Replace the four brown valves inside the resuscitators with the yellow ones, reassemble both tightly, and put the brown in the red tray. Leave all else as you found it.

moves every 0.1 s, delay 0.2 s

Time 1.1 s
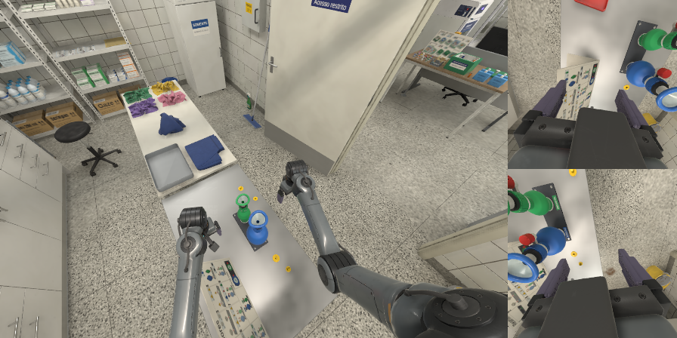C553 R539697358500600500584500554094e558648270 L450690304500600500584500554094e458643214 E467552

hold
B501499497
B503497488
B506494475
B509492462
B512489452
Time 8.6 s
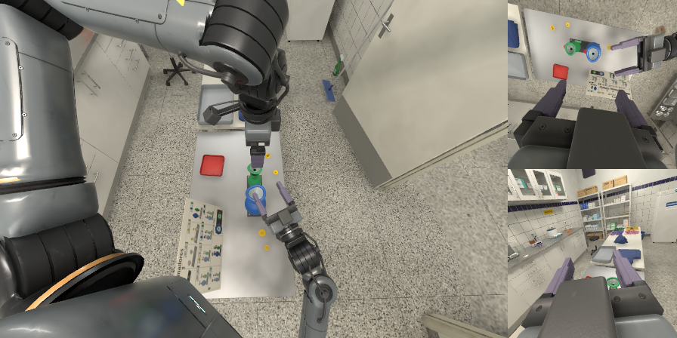C566 R510636295460500592592500540074e519650159 L503600310500600500496500400094e432525326 E541566

hold
hold
hold
hold
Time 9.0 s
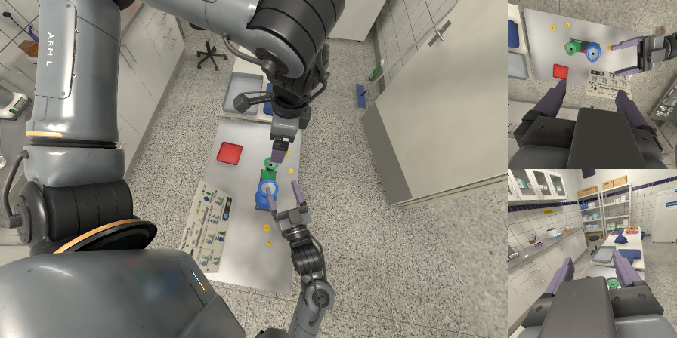C568 R518635293473500596596500527074e509649158 L513599309500600500483500402094e445524335 E549567

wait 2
R500503500 L500503500
R500506500e499506501 L500506500e500506500
R500510500e499512501 L500510500e500510499
R500513500e500515501 L500513500e500514499
R500515500e500517500 L500516500e500516500
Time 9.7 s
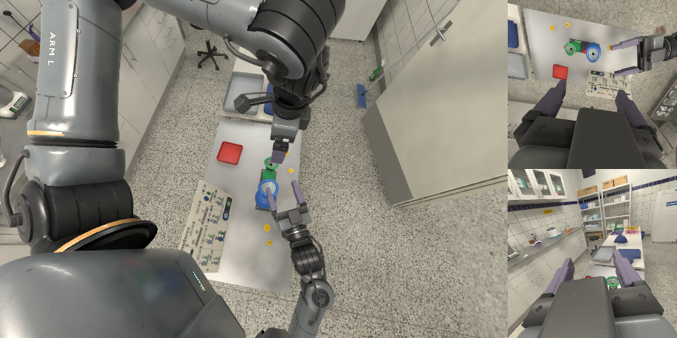C568 R518636293473500596596500527074e509649158 L513599309500600500483500402094e445524335 E549567

R500519500e500519500 L500519500e500519500
R500523500e500520500 L500522500e500521501
R500526500e500520499 L500525500e501523501
R500524500e500520499 L500524500e501522501
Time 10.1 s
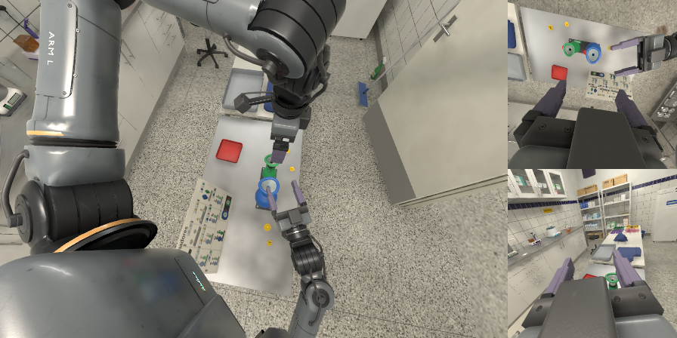C568 R518636293473500596596500527074e509649158 L513600309500600500483500402094e445525335 E549567

R500520500e500520500 L500521500e500520500
R500520500e500520500 L500520500e500520500
R500520500e500520500 L500521500e500521500
R500520500e500520500 L500521500e500521500
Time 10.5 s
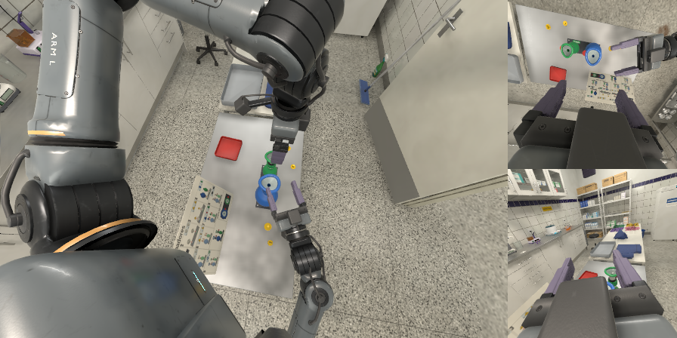C568 R518637293473500596596500527074e509649158 L513601309500600500483500402094e445525335 E549567

R500519500e500520500 L500519500e500520500
R500520500e500520500 L500520500e500520500
R500519500e500520500 L500519500e500520500
R500519500e500520500 L500519500e500519500
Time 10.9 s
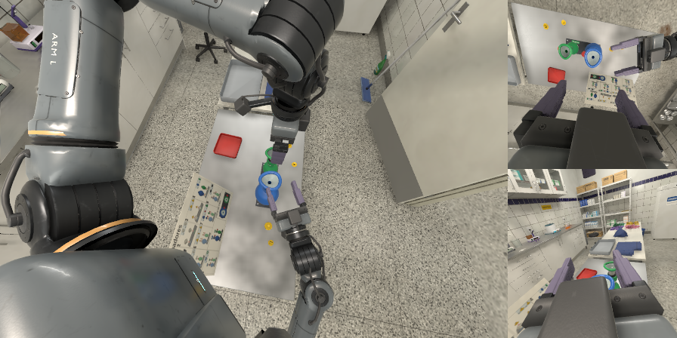C568 R518637293473500596596500527074e509648157 L513601309500600500483500402094e445524335 E549567

R500520500e500520500 L500520500e500520500
R500520500e500520500 L500520500e500520500
R500520500e500520500 L500520500e500520500
R500519500e500520500 L500519500e500519500
